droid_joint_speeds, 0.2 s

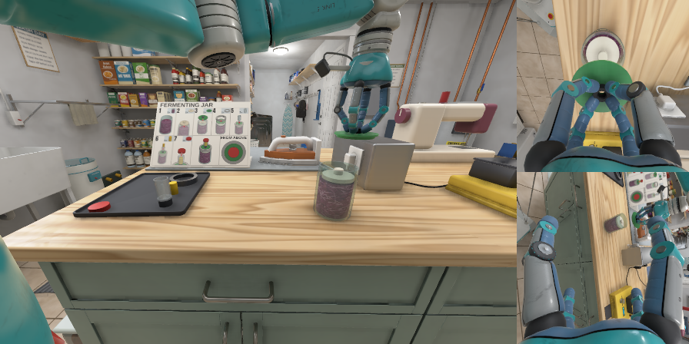R joints 32 61 10 118 -63 87 -128, 374 -255 311, 15 83 -54, 98 -5 19, 126, tips 0 -73 123, 72 0 123, 0 72 123, -72 0 123. L joints 89 33 -61 63 -93 103 137, 563 146 206, 0 1 -100, 1 100 1, 15, tips 0 13 123, 15 0 123, 0 -16 123, -14 0 122. Torso joints 500. Base. Head 40 19. Camera 147 60 236, 72 61 -33, 65 -76 0

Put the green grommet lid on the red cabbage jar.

[0.01, 0.00, -0.01, 0.00, 0.00, 0.00, 0.01, 0.00, 0.000, 0.000, 0.000, 0.000, 0.000, 0.000, 0.000, 0.000, 0.000, 0.000, 0.000, 0.000, -0.19, 0.16, -0.01, 0.34, -0.02, -0.08, 0.12, 1.00, 0.000, 0.000, 0.000, 0.000, 0.000, 0.000, 0.000, 0.000, 0.000, 0.000, 0.000, 0.000, 0.000, 0.000, 0.000, 0.00, 0.00, 0.00]
